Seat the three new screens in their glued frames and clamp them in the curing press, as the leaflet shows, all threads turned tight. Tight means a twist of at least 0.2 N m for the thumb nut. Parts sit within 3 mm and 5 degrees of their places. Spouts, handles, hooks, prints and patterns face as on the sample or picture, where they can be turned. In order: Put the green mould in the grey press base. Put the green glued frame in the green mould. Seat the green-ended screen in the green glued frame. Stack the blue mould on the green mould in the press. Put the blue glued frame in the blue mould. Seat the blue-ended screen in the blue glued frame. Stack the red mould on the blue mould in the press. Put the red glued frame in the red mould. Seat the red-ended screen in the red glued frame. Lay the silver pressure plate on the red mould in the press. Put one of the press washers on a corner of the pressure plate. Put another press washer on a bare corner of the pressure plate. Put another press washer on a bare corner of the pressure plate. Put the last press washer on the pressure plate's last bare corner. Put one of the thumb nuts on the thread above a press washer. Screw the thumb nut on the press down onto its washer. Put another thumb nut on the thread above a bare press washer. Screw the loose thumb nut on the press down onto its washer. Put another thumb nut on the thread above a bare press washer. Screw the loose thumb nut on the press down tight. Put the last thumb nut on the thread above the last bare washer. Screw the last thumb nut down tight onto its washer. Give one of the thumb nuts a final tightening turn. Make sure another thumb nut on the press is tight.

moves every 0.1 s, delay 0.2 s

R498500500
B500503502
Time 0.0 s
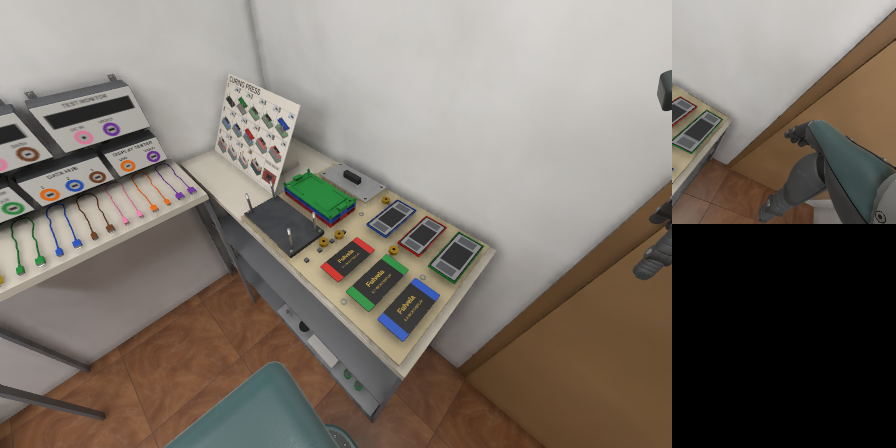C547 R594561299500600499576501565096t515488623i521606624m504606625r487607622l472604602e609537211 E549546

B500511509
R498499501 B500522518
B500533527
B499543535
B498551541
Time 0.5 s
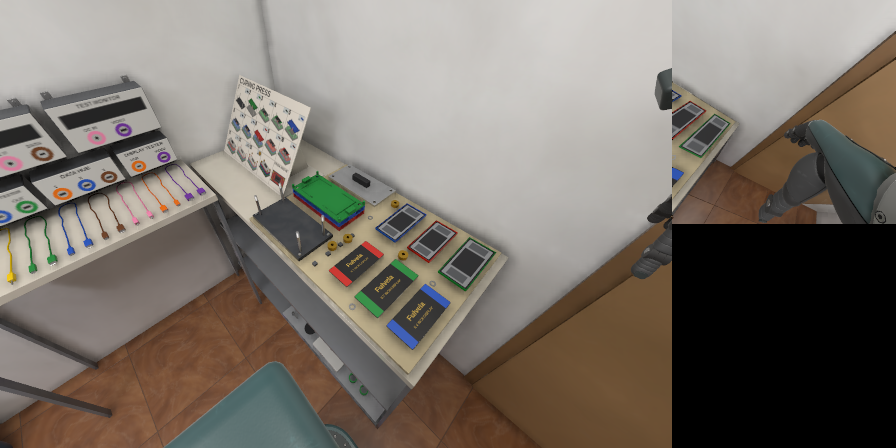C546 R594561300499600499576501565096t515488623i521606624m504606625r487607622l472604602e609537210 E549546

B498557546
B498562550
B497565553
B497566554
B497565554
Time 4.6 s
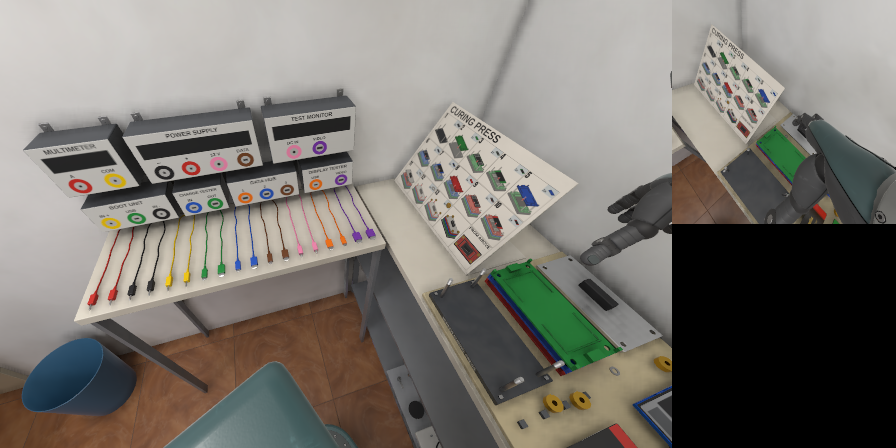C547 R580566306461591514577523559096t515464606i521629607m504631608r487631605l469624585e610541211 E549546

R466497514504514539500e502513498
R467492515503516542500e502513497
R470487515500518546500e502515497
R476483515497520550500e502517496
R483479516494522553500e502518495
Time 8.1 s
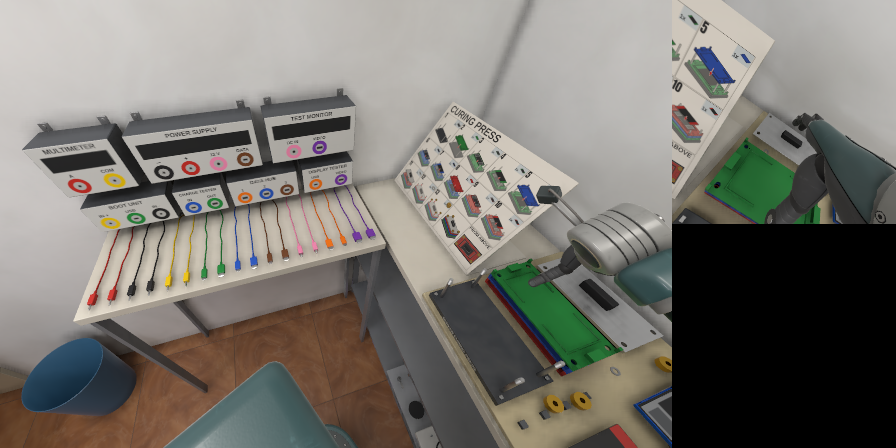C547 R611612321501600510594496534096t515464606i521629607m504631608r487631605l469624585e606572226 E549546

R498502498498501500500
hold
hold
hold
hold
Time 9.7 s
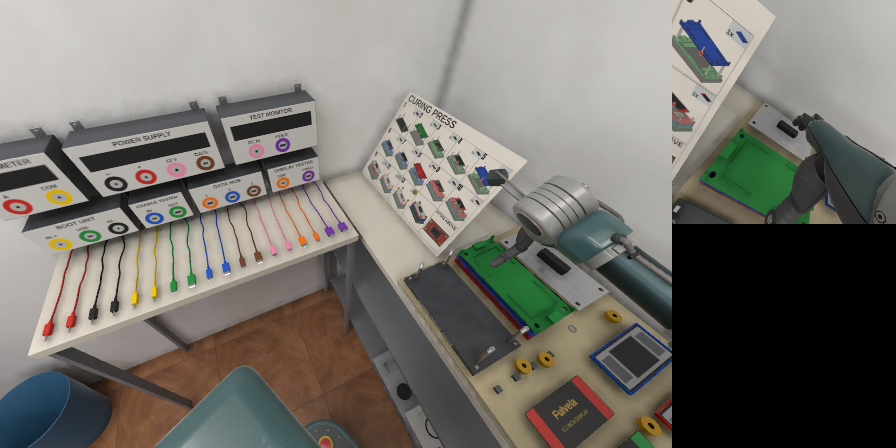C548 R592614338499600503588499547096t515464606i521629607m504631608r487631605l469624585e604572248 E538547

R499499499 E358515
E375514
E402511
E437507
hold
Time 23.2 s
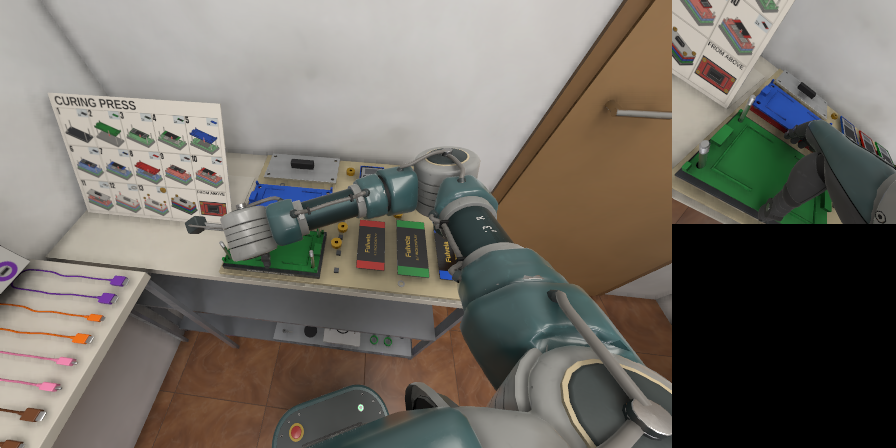C554 R465631335495600502509498600096t515489623i521602625m504602625r487602621l473599605e546576327 E483553

R555496521500479500500t500503500m500497500e577481472
R555496522500479500500t500506501i500497500m500498500e571480465
R555496522500478500500t500511502i500495501m500497501e564482459
R555496522500478500500t500501500i500501500m500499500e553484458
R554496522500479500500e542485461
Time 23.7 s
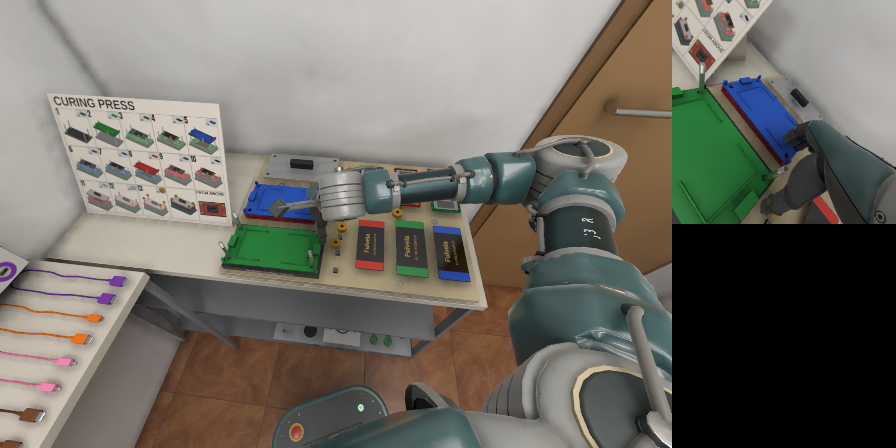C554 R495626347495600499467499594085t515497625i521596625m504598625r488598621l473597606e590562310 E483553

R552497521500479500500t500496499
R549497521501480500500
R547497520501481500500t500499500
R546497518500482499500
R547497518500482499500
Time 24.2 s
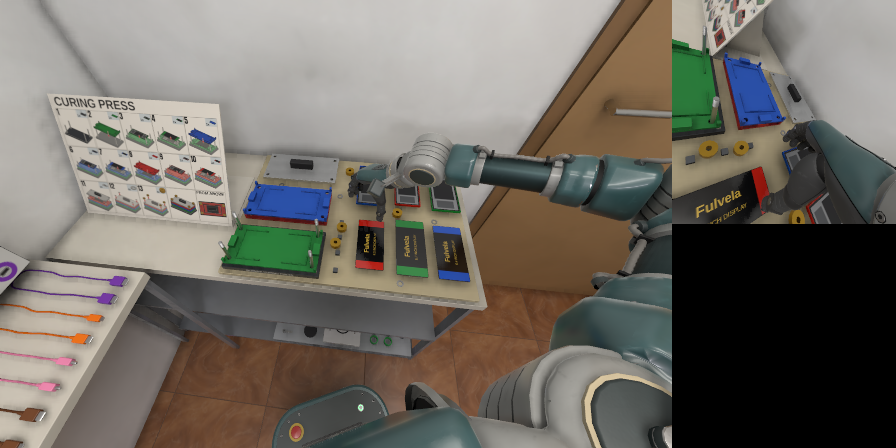C554 R524625359495600497434499575086t515497624i521597625m504597625r488598621l473597606e607557293 E483553

R548497519500480500500
R551496520500479500500
R553495521500478500500
R553496522500477500500e487503518
R551499521500478500500e481504525
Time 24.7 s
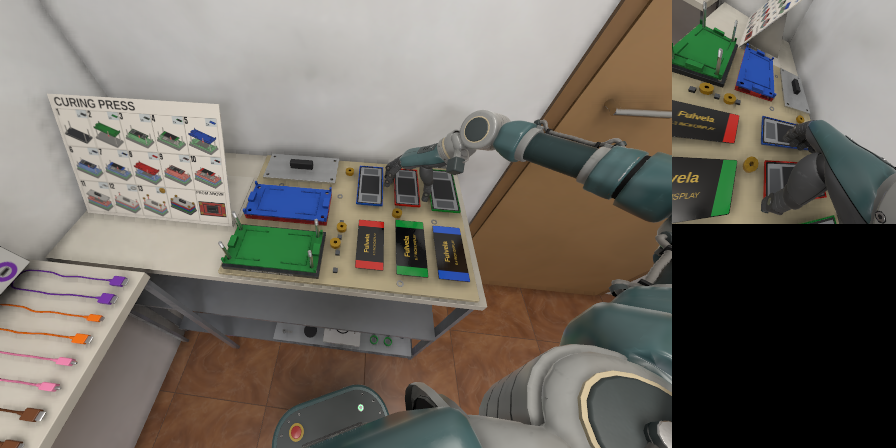C554 R548623369496600495414499551086t515496625i521597625m504597625r488598621l473597606e608557291 E483553

R546506519500480499500e475506529
R536513514500484499500
R519515507500490499500
R505514501501495499500
R500507498
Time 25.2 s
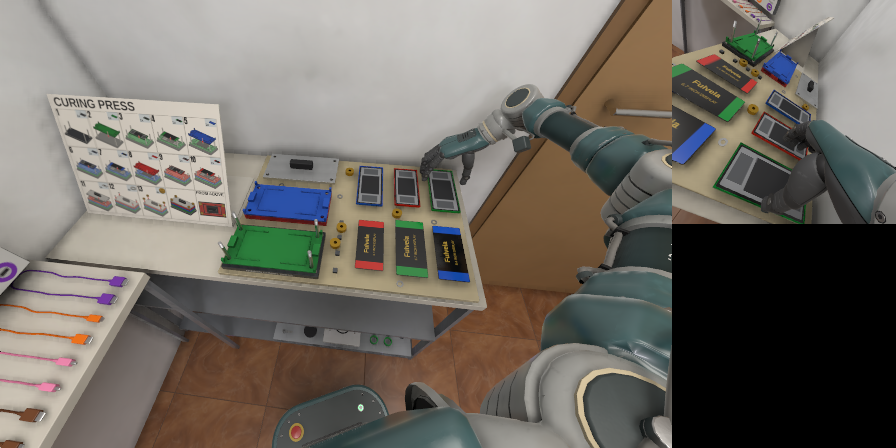C554 R574625380498600494401499516086t515496625i521597625m504597625r488598621l473597606e598561303 E483553

hold
hold
hold
hold
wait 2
R499499498
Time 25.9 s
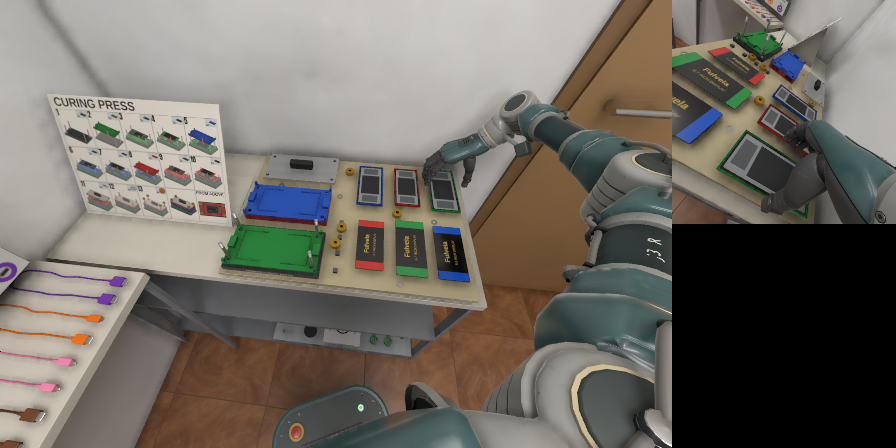C554 R576629380499600494401499512086t515496625i521597625m504597625r488598621l473597606e596563305 E483553

hold
R499499498
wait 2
R500502498
R500505497499501500500
R500510497499501501500
R500513497
R500512498
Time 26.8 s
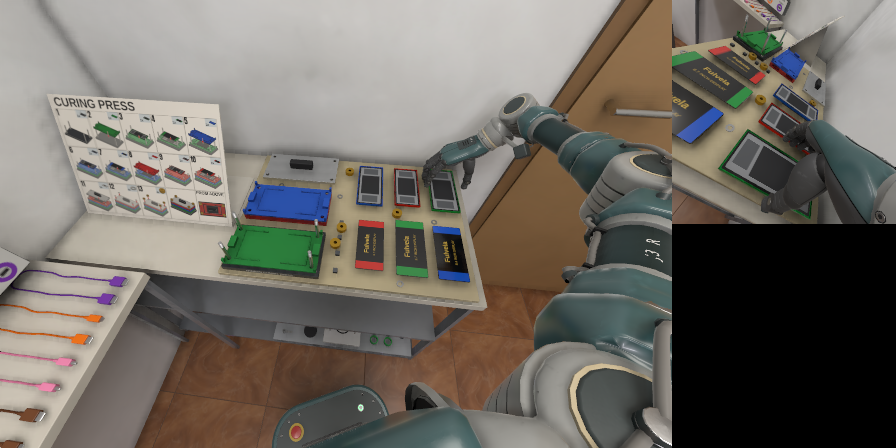C554 R576631380498600493401499513086t515496625i521597625m504597625r488598621l473597606e596563305 E483553

R499507498t500502500i500497500m500497500r500496500l499497501
R499503498t500508500i500492500m500491500r500491500l500492503
R499501498t500511500i500488500m500488500r500487500l500488502
R499500499t500511500i500488500m500488500r500487500l500488501
Rt500501500i501500500m501500500r500499500l499498500
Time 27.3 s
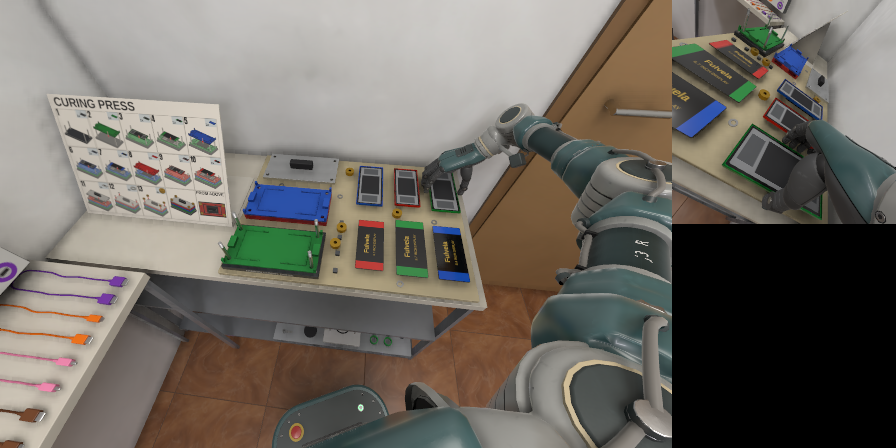C554 R576636379498600493401499513073t515502625i521590625m504590625r488590621l473587610e595566306 E483553

Rt500507501i500501500m500501500r500499500l499505499
Rt499513501i500499500m500501500
R499498498t499515501i500496501m500499500r500499500
R498492498t499513501m500498500
R496485497500502500500t499512500i500494500m500496500l500499500
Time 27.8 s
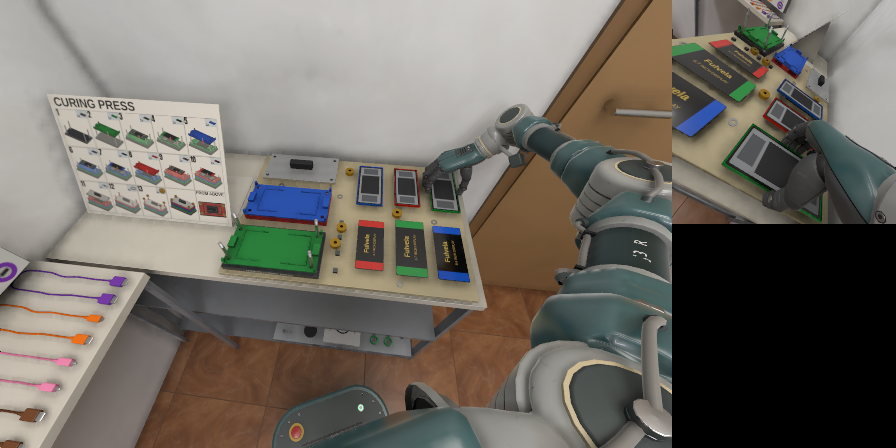C554 R576636380498600493401499513073t516502625i521590625m504590625r487589621l472587609e595566306 E483553

R484478492500507500500i500493500
R470474486500513499500
R456477480500517499500t500512500
R447483477501518500500e520486476
R443487476501519501500
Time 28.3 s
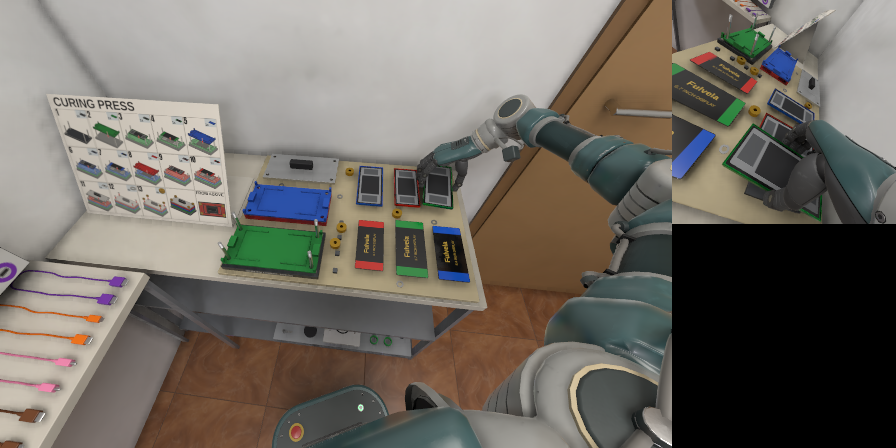C554 R564626375498600493404500529072t515503625i521589626m504590626r487589621l472586609e604560296 E483553

R443487475500519501500
R443487475499519500500
R444487475500520500500
R444487476500519501500
R445487476500519501500
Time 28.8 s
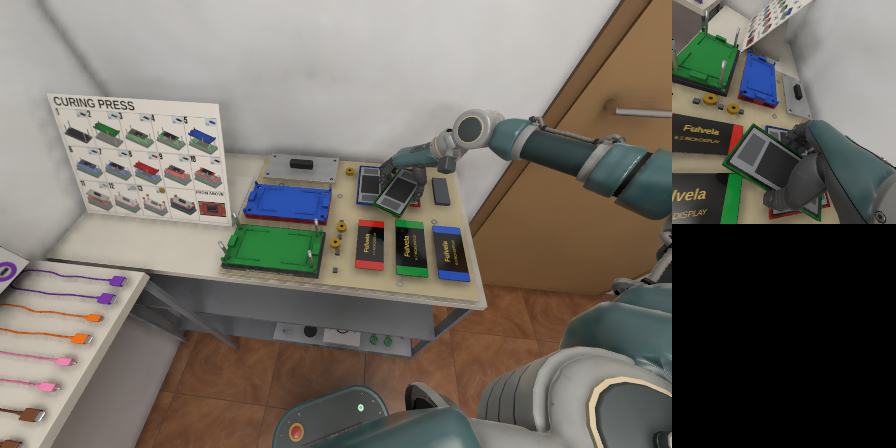C554 R537620364497600495419500558072t515503625i521589626m504590626r487589621l472586609e608556291 E483553

R446488476500519501500
R445488476500520500500e477496529
R444488477500520500500
R444487477500520501500
R445488476500520501500
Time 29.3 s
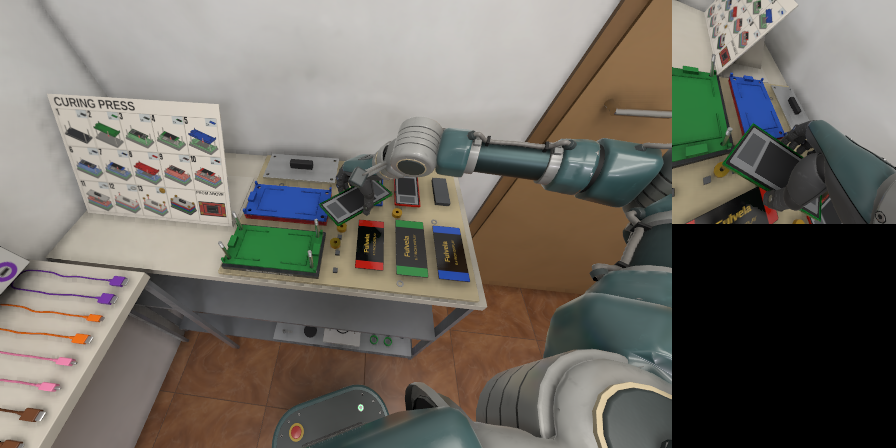C554 R504613351495600497447499585072t515503625i521589626m504590626r487589621l472586609e598555304 E483553

R444487476500520500500e440497543
R443488476500520500500e430495540
R444492477500519500500e425498533
R450508478500519500500e427507523
R457526481500519500500e431517514
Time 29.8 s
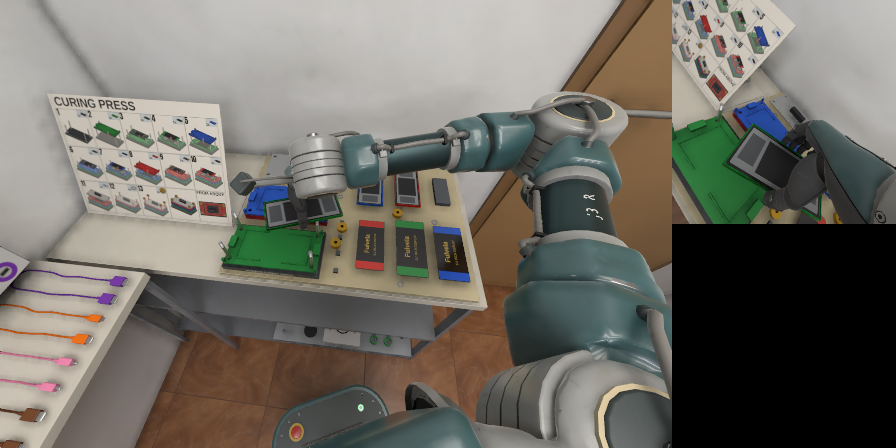C554 R474608338494600500481499598072t515503625i521589626m504590626r487589621l472586609e564554325 E483553

R473540487500518500500e449525506
R488545494500516500500e468529500
R497536498500511500500e486524499
R499521499500505501500e493514498
R500510499
